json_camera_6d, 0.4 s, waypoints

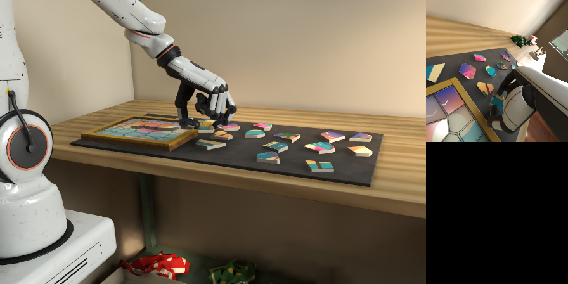R -16 -31 1018, 4 96 29, 100 -2 -7, 18, tips 24 39 155, 24 93 156, 9 64 89, -15 61 79, -31 60 72. Camera 309, -3 -96 -29
{"arm": {"position": [-0.016, -0.031, 1.018], "rotation": [0.058, -0.289, 0.955, 0.998, -0.017, -0.065], "gripper": 0.018, "thumb": [0.024, 0.039, 0.155], "index": [0.024, 0.093, 0.156], "middle": [0.009, 0.064, 0.089], "ring": [-0.015, 0.061, 0.079], "little": [-0.031, 0.060, 0.072]}}

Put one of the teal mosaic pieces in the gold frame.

{"arm": {"position": [-0.058, -0.035, 1.032], "rotation": [-0.477, -0.246, 0.844, 0.878, -0.168, 0.447], "gripper": 0.003, "thumb": [0.025, 0.048, 0.152], "index": [0.026, 0.085, 0.153], "middle": [0.010, 0.064, 0.089], "ring": [-0.015, 0.062, 0.079], "little": [-0.030, 0.059, 0.073]}}
